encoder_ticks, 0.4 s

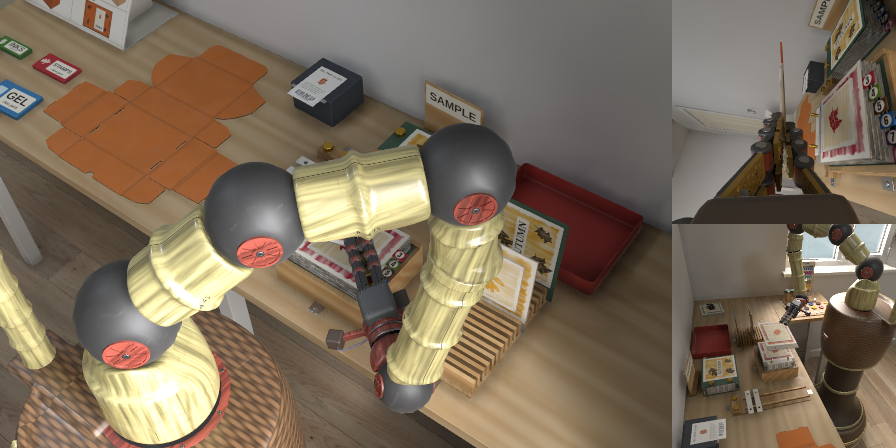R joints 45 51 24 121 85 86 -119, 444 -25 985, 64 77 -4, 14 -18 -97, 1. Torso joints 319. Base. Camera -253 -620 2075, 49 45 -75, 61 -79 -8
2563,2633,2316,3421,3021,3029,697,1,319,0,0,2048

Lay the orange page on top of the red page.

2553,2700,2352,3395,3101,3032,712,0,319,0,0,2048
